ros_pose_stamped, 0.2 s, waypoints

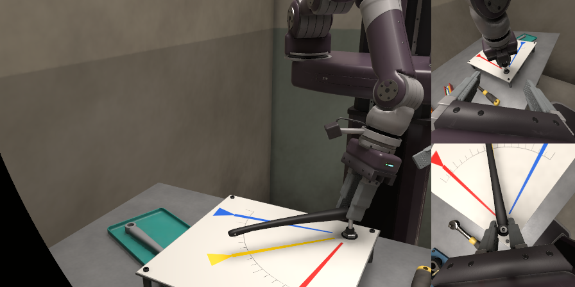R 465 105 122, 26 -20 -95, -61 -79 0, 25. L 349 212 206, 67 -60 -44, -74 -56 -37, 94. Camera 1152 334 497, -74 -58 -33, -61 79 -2
right_pose: {position: {x: 0.4645, y: 0.1050, z: 0.1224}, orientation: {x: 0.933, y: -0.320, z: 0.157, w: 0.052}}
right_gripper: {position: 0.0249}
left_pose: {position: {x: 0.3493, y: 0.2123, z: 0.2057}, orientation: {x: 0.712, y: -0.461, z: 0.523, w: 0.081}}
left_gripper: {position: 0.0940}

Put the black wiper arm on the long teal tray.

right_pose: {position: {x: 0.4677, y: 0.0935, z: 0.1409}, orientation: {x: 0.940, y: -0.300, z: 0.157, w: 0.045}}
right_gripper: {position: 0.0004}
left_pose: {position: {x: 0.3493, y: 0.2124, z: 0.2056}, orientation: {x: 0.712, y: -0.461, z: 0.523, w: 0.081}}
